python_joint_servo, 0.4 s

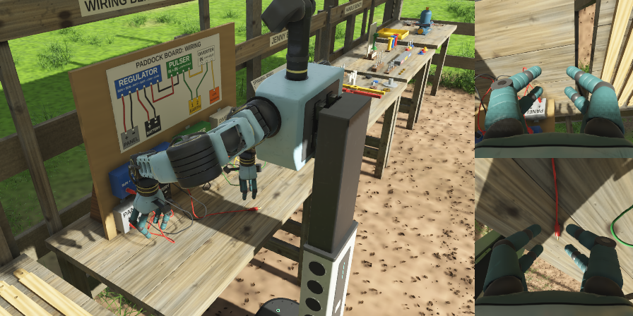R joints 53 33 -102 118 47 -79 141, 264 -64 97, -1 0 -100, 68 -74 -1, 35, tips 19 -26 131, 19 26 131, -19 26 131, -19 -26 131. L joints 52 110 -78 133 81 -60 -73, 295 408 236, 7 -1 -100, 17 98 0, 35, tips 19 26 131, 19 -26 131, -19 -26 131, -19 26 131. Torso joints 857. Base. Camera -446 1030 992, 49 -72 -49, -83 -56 -2
right.servo_j([0.929, 0.569, -1.785, 2.068, 0.823, -1.384, 2.460])
right.gripper.move(0.035)
right.move_thumb(0.019, -0.026, 0.131)
right.move_index(0.019, 0.026, 0.131)
right.move_middle(-0.019, 0.026, 0.131)
right.move_ring(-0.019, -0.026, 0.131)
left.servo_j([0.913, 1.920, -1.360, 2.320, 1.415, -1.052, -1.281])
left.gripper.move(0.035)
left.move_thumb(0.019, 0.026, 0.131)
left.move_index(0.019, -0.026, 0.131)
left.move_middle(-0.019, -0.026, 0.131)
left.move_ring(-0.019, 0.026, 0.131)
torso.move(0.857)
base.move(0.000, 0.000, 0.000)

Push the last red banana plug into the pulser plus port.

right.servo_j([0.879, 0.595, -1.803, 2.042, 0.755, -1.342, 2.509])
right.gripper.move(0.036)
right.move_index(0.019, 0.025, 0.131)
right.move_ring(-0.019, -0.025, 0.131)
